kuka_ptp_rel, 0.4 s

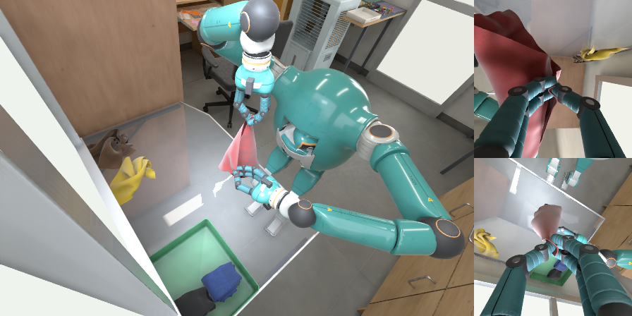R joints 147 50 -68 81 125 -110 -41, 435 -38 1176, -4 9 -99, -43 90 10, 0, tips 0 -4 145, 12 5 148, -12 2 146. L joints 107 75 -83 114 -12 26 9, 475 -11 985, 1 -96 -29, 100 1 -1, 0, tips 0 5 146, 12 -3 146, -12 -5 147. Torso joints 378. Base. Camera 814 227 1574, -50 -38 -78, -71 69 12

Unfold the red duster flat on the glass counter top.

R: PTP_REL {A1 -2.93, A2 3.40, A3 4.68, A4 5.43, A5 -1.17, A6 1.48, A7 -10.76}
L: PTP_REL {A1 9.04, A2 1.08, A3 -6.77, A4 0.35, A5 -4.47, A6 2.93, A7 8.22}
